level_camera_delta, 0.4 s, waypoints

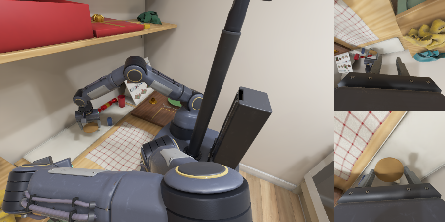R -380 644 665, -5 99 13, -93 0 -36, 82. L -303 463 272, -39 72 58, -83 0 -56, 40. Base. Camera 1472, 6 58 81, 99 -11 0

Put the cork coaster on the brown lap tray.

R577442614500500500497 L500500500500500500500 B500500500
